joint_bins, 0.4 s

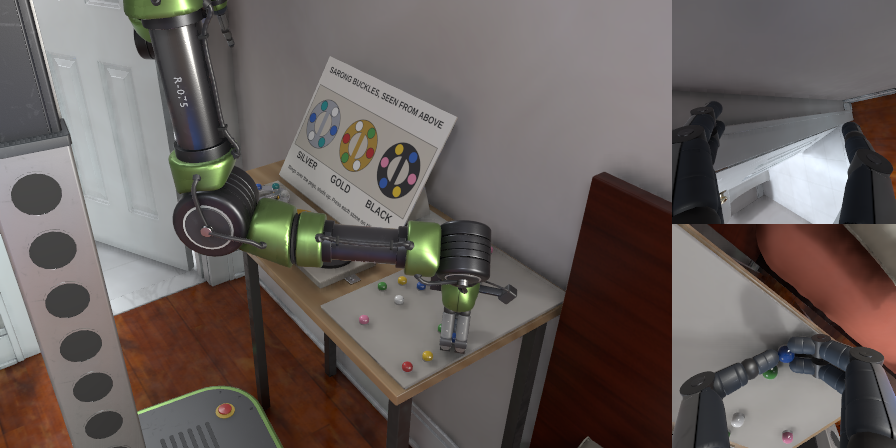R joints 33 -3 91 40 -83 94, 430 -363 6, 0 0 -100, -65 -76 0, 9, tips 0 -14 129, 12 12 131, -12 12 130. L joints 57 28 89 9 -107 12, 452 762 259, 41 63 -66, -16 -66 -73, 126, tips 0 75 145, 12 -74 147, -12 -74 147. Torso joints 694. Base. Camera -102 -991 749, 38 75 -54, 89 -45 -1

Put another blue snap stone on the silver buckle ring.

126 125 143 128 119 136 11 128 128 128 128 128 128 128 128 128 128 128 128 128 128 128 255 128 128 128 128 128 128 128 128 128 128 128 128 128
